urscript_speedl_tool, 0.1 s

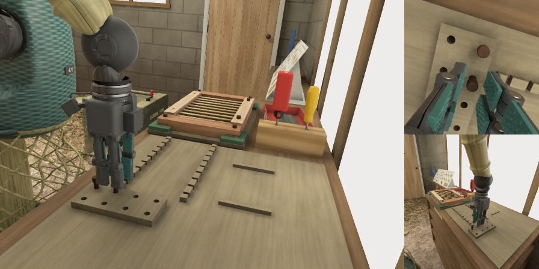R -143 278 484, 0 100 0, 26 0 96, 24. Base. Camera 344, 3 36 93, 100 -7 0

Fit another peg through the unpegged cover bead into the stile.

speedl(in_tool([0.001, -0.002, 0.008, 0.00, 0.00, 0.00]), a=5)
rq_move(201)
set_base([0.000, 0.000, 0.00])
